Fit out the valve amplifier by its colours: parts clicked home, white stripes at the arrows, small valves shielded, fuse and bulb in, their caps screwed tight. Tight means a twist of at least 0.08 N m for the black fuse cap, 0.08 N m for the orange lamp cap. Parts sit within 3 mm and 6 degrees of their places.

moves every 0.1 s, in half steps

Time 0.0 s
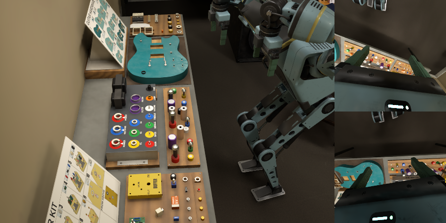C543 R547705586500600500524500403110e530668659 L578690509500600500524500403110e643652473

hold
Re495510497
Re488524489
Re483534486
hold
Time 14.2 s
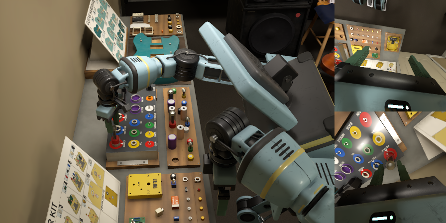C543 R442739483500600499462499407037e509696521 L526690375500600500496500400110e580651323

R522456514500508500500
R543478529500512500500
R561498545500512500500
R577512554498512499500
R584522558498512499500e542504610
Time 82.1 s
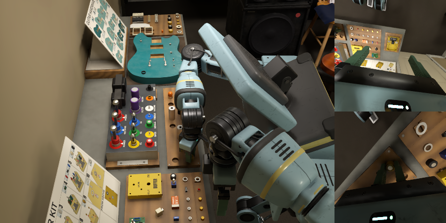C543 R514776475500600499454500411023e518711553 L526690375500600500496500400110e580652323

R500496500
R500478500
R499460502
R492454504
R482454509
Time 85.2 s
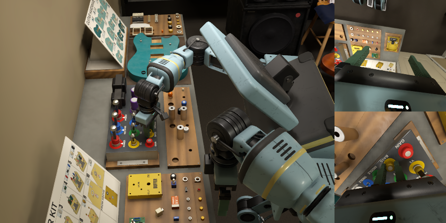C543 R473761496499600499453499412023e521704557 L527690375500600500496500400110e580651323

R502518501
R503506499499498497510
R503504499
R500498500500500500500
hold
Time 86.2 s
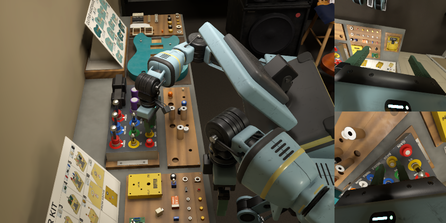C543 R476753497500600499461499408036e523701558 L526690375500600500496500400110e580651323

R551476524500466500500
R560492528501466498500
R565500532501466498500
R565504532499466497500e542500545
R565510532499466497500
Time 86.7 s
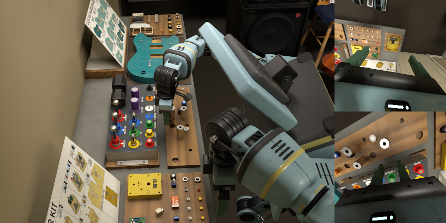C543 R493752505500600500493500400036e533700570 L526690375500600500496500400110e580652323

R564514533500468500500
R564518533500466500500
R562520529501466498500
R551522524501466498500
R537522517498470499500
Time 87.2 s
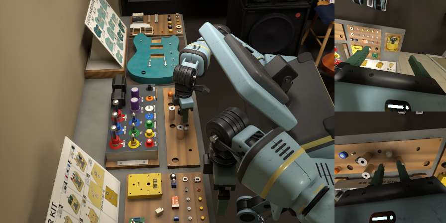C543 R509757513500600500525500403036e546704581 L526690375500600500496500400110e580652323

R521514509498480499500
hold
hold
hold
hold
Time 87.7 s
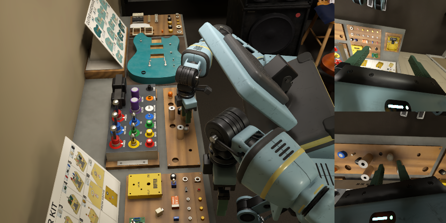C543 R511758514501600499530499405036e548705582 L526690375500600500496500400110e580652323

R499520502
R499544502e500510500
R499560502
R498566499
R500556500
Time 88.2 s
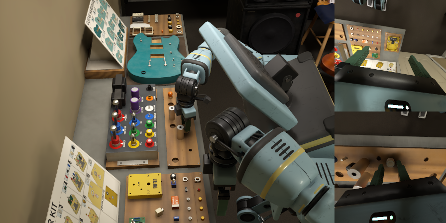C543 R510772514501600499530499405036e547709582 L526690375500600500496500400110e580651323

R500538500
R500518500502500501500
hold
hold
R500500500500500500476
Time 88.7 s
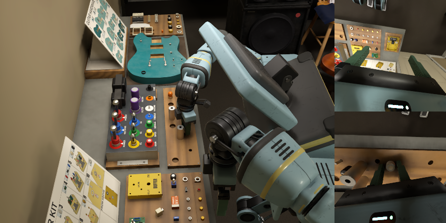C543 R510776514500600500530500405033e547711582 L526690375500600500496500400110e580651323

hold
hold
hold
R500496500
R500478500
R500456500500502500500
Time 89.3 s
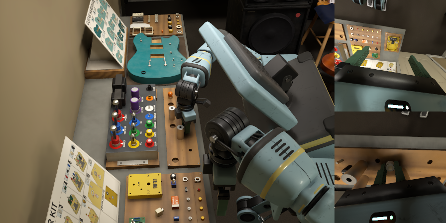C543 R510774514500600500530500405022e547710582 L526690375500600500496500400110e580651323

R493430503500508500500
R483414508500516500500e502460501
R463416519500520500500
R444428530500522500500
R427450541500524500500
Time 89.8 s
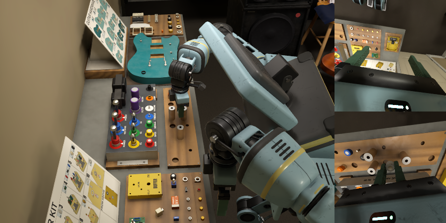C543 R503753518500600500516500401022e547702582 L526690375500600500496500400110e580651323

R417470546500524500500
R410488548500524500500
R410502548500522500500
R414516546502522501500e472498481
R423528543502524501500
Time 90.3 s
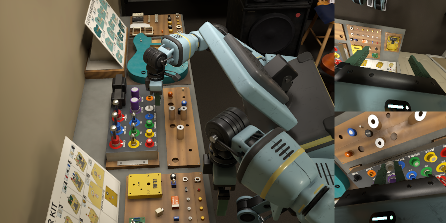C543 R479750531501600499493499400022e541701577 L526690375500600500496500400110e580652323

R447532529501524503500
R469530518501522503500
R487520508502514501500
R496508502
hold
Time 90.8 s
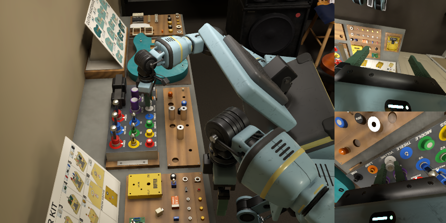C543 R471756535500600499478499402022e538703575 L526690375500600500496500400110e580652323

hold
R500508500
R500516500
R500520500
R500522500
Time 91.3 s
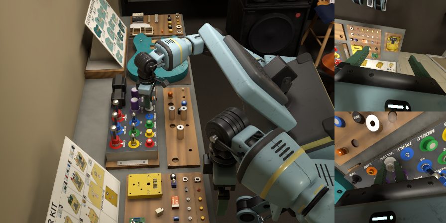C543 R471759535500600499478499402022e538705575 L526690375500600500496500400110e580652323

R500522500
R500522500
R500530500
R500538500
R500538500
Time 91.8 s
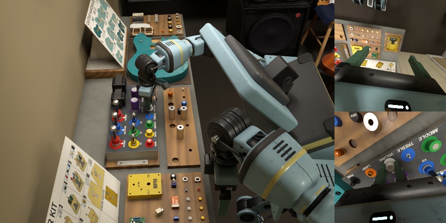C543 R471761535499600499478499402023e538706575 L527690375500600500496500400110e580652323

hold
R502536501
hold
R502534501
R500520500
R500506500499498497511
R500504500
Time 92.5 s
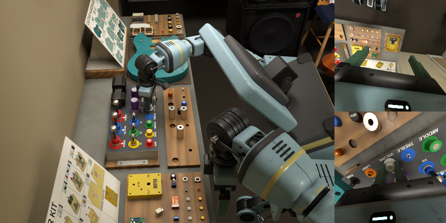C543 R471761535500600499478499402025e538706575 L526690375500600500496500400110e580652323

R500502500
hold
R501494498
R500480500
R502466501500502500500
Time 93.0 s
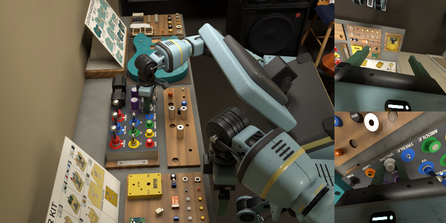C543 R471760535500600499479499402033e538705575 L526690375500600500496500400110e580652323

R510462507500506500500
R524470514500510500500
R546488525500510500500
R565506536500510500500e562496541
R575520543501512498500e571502545
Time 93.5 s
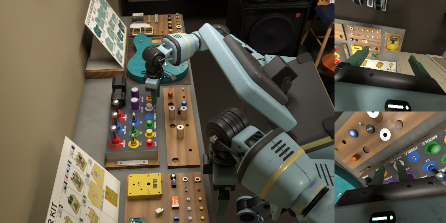C543 R480754541500600499471499404033e547703581 L526690375500600500496500400110e580651323

R578528542501512498500
R579534543499512497500
R575532543498512499500
R572540540500512500500
R563538535500510500500
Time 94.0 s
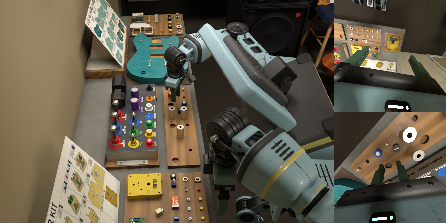C543 R501763553500600500460500408033e569708591 L526690375500600500496500400110e580652323

R547530527500510500500
R533522519500510500500
R515512510501506498500
hold
hold
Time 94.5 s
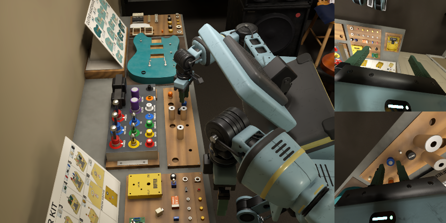C543 R509769557500600500454500411033e578709593 L526690375500600500496500400110e580652323

hold
R501516498
R501532498
R501534498
R500526500
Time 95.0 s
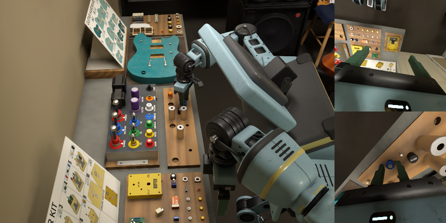C543 R509774557501600500454500411033e577710593 L526690375500600500496500400110e580652323

R500516500
hold
R500500500
R500500500499502502479
hold
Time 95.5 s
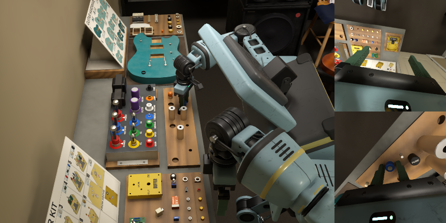C543 R509776557500600500453500412032e577710593 L526690375500600500496500400110e580652323

R502500501500500500500
hold
R500496500
R500478500
R497456498
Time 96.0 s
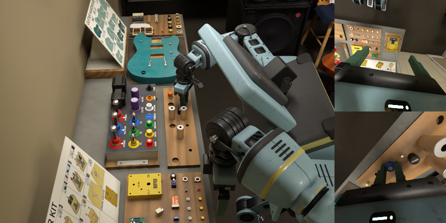C543 R509774557500600500453500412023e578710593 L526690375500600500496500400110e580652323

R489446491
R477444480
R458450462
R439456443
R429462433e403478469
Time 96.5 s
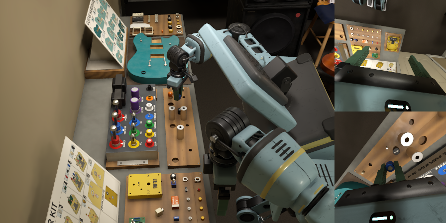C543 R500760549500600500453500411023e566708590 L526690376500600500496500400110e580652324

R424468430
R424476430
R424484430
R426492434
R433500438
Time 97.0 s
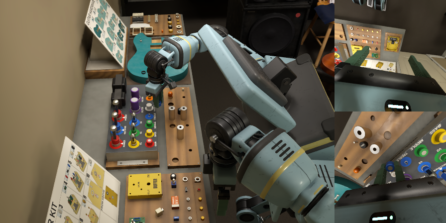C543 R480754529501600500453500412023e540703577 L526690375500600500496500400110e580653324

R449510454
R470516473
R486512488
R497506498
hold
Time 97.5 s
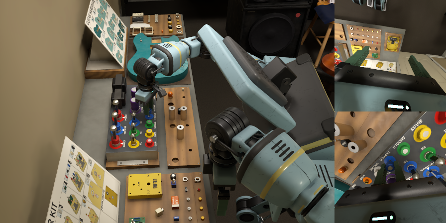C543 R472756522500600499453500411023e532704570 L526690375500600500496500400110e580653324

hold
R500506500
R500514500
R502520501
R502522501
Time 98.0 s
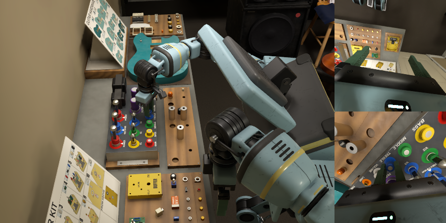C543 R472759522500600499454500411023e533705571 L526690375500600500496500400110e580653324

R500522500
R500524500
R500528500
R502536501
R502536501
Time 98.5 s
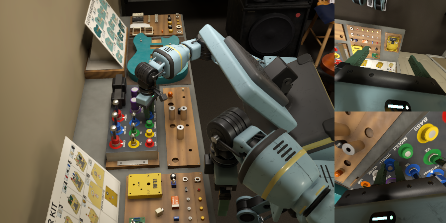C543 R472761522499600499453499412023e533707571 L527690375500600500496500400110e580653324

hold
hold
R502520501
R502506501499500497511e502496501
R502504501e502494501
R500500500
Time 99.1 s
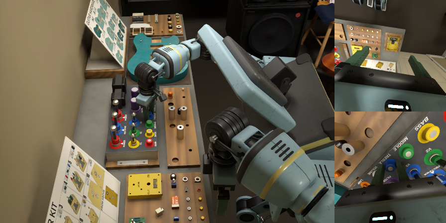C543 R472762522500600499453499412034e533706571 L526690375500600500496500400110e580653324

hold
R500494500
R500480500
R502464501
R515460503
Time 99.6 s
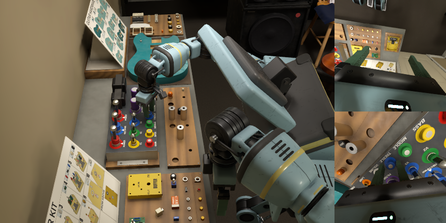C543 R472757522500600499453499412034e533704571 L526690375500600500496500400110e580653324

R531466508500500500506
R555480518
R577492525
R589504528
R592510528e569504544
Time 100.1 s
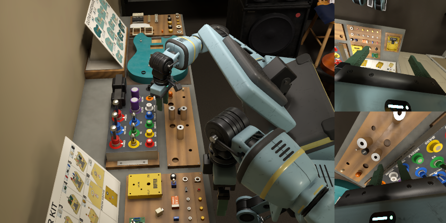C543 R489753527499600500453499412040e546704581 L526690375500600500496500400110e580653324

R588514527e572500540
R580516524e569506534
R560518518499500497500
R540516512
R520510506
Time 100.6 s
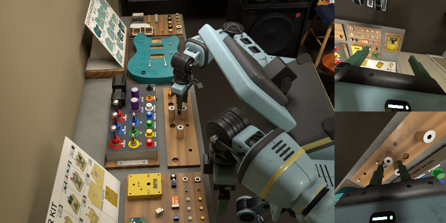C543 R508757533500600500453500412040e562706589 L526690375500600500496500400110e580653324

hold
hold
hold
R500522500
R501544498
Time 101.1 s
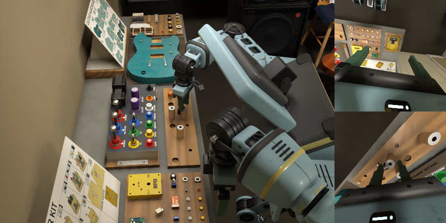C543 R508761533501600500453500412040e563706589 L526690375500600500496500400110e580653324

R501548498
R500540500
R500522500
hold
hold
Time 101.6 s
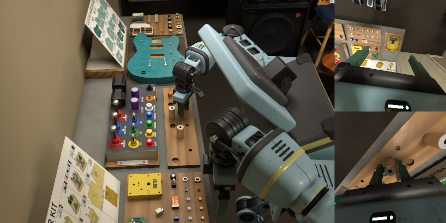C543 R508768533501600500453500412040e562709589 L526690375500600500496500400110e580653324

R500500500502500501478
hold
hold
hold
R500496500
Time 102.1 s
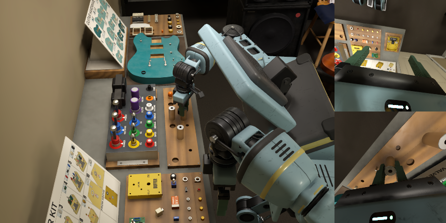C543 R508768533500600500453500412028e562709589 L526690375500600500496500400110e580653324

R500478500
R498458499
R491452492
R480452479
R461452462
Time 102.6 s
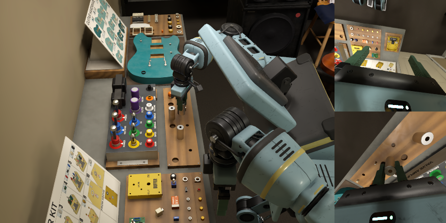C543 R505756530500600500453500412027e559706588 L526690376500600500496500400110e580653324

R444454446e426472463
R437454436e418468453 Le499494497
R434456432e420472447 Le498500499
R433462431e421480438
R431460430e429474436
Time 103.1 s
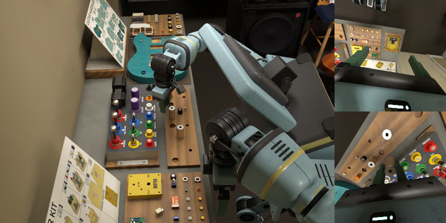C543 R487744512501600500453501411027e537699574 L526690375500600500496500400110e580652323

R431464430499500502500
R429466429
R431470427
R429472426
R429482429
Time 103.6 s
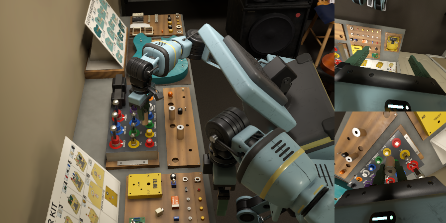C543 R468736492501600500453500411027e520693552 L526690375500600500496500400110e580652323

R435492435
R453506455
R472518474
R488516489
R497506498
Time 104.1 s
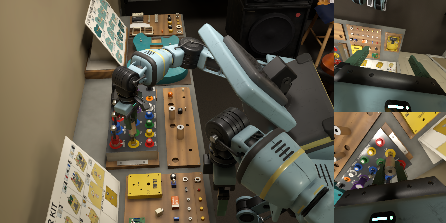C543 R459738483500600500453500411027e513694538 L526690375500600500496500400110e580652323

hold
R500500500
R500502500
R500510500
R502522501
R502534501
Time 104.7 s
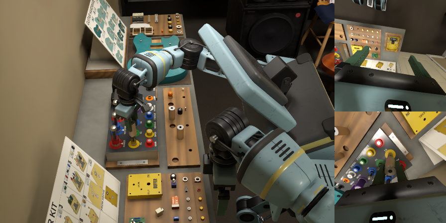C543 R459741483500600500454500411027e513695538 L526690375500600500496500400110e580652323

R499544502
R500548500
R500542500e501512506
R500534500
R500524500
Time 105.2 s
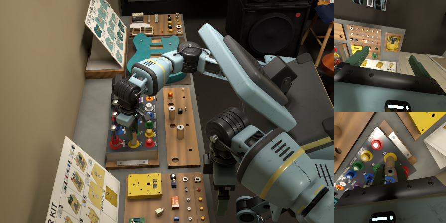C543 R459752483500600499453500411027e512700539 L526690375500600500496500400110e580652323

R500514500
hold
hold
R500510500
R500522500
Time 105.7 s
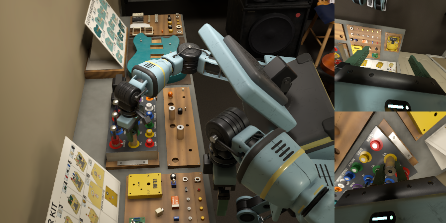C543 R459754483500600499453499412027e512701539 L526690375500600500496500400110e580652323

R500526500
R500536500
R500538500
hold
hold
R502520501
